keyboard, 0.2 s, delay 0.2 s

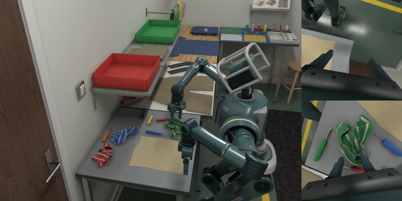R 140 1021 1494, -1 100 0, -85 -1 -53, 50. L 148 914 967, 0 100 0, -22 0 -97, 110. Base. Camera 1095, -1 51 86, 100 3 0

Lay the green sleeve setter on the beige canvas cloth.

R> d17 r4 w6 e7
